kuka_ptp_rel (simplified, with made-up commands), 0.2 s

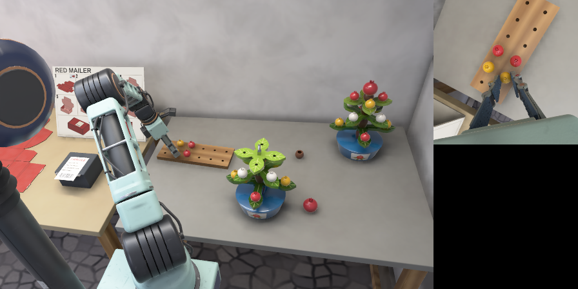R joints -36 50 -16 82 -6 45 81, 608 189 43, 20 -23 -95, -77 -64 -1, 28. Torso joints 288. Base. Camera -312 -261 890, 73 22 -64, 20 -97 -10

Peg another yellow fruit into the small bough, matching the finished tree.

PTP_REL {A1 -0.01, A2 -0.20, A3 -0.01, A4 0.03, A5 -0.01, A6 0.17, A7 -0.04}
GRIP(20.5)
